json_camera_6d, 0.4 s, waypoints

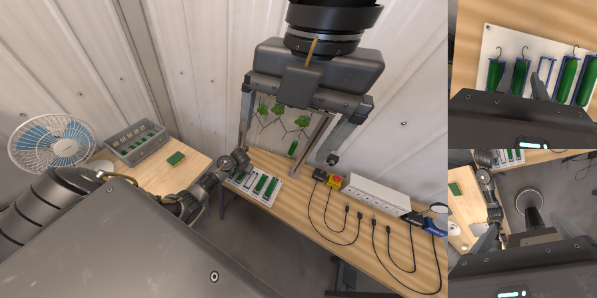R 90 -19 235, 0 68 74, 85 39 -35, 110. L 116 125 868, 20 40 89, 82 42 -38, 37. Base. Camera 782, 0 -67 -74
{"right": {"position": [0.090, -0.019, 0.235], "rotation": [0.523, -0.628, 0.576, 0.852, 0.387, -0.353], "gripper": 0.110}, "left": {"position": [0.116, 0.125, 0.868], "rotation": [0.528, -0.812, 0.248, 0.824, 0.421, -0.378], "gripper": 0.037}, "base": [0.000, 0.000, 0.000]}

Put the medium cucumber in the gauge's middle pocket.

{"right": {"position": [0.089, -0.018, 0.234], "rotation": [0.523, -0.629, 0.575, 0.852, 0.386, -0.353], "gripper": 0.110}, "left": {"position": [0.191, 0.074, 0.780], "rotation": [0.364, -0.907, -0.213, 0.824, 0.420, -0.381], "gripper": 0.045}, "base": [0.000, 0.000, 0.000]}
